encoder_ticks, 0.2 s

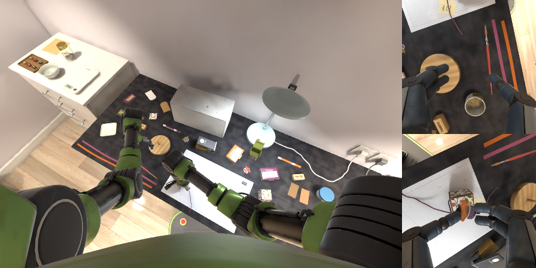R joints -52 6 78 7 -107 10, 327 116 96, 18 23 -96, 72 63 29, 20, tips 0 -21 129, 12 16 132, -12 16 130. L joints 10 17 64 -25 -110 -68, 472 311 109, -15 -23 -96, -65 75 -8, 73, tips 0 45 145, 12 -45 147, -12 -45 147. Torso joints 778. Base. Head 0 62. Camera 98 3 1015, 47 0 -88, 0 -100 0
1456,2120,2937,2125,836,2157,20,0,-21,129,12,16,132,-12,16,130,2167,2242,2773,1762,800,1273,73,0,45,145,12,-45,147,-12,-45,147,778,0,0,2048,2048,2753

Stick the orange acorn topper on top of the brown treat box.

1455,2124,2923,2125,844,2147,6,0,-18,127,12,10,129,-12,16,129,2167,2242,2774,1763,800,1274,73,0,45,145,12,-44,146,-12,-45,146,778,0,0,2048,2048,2752
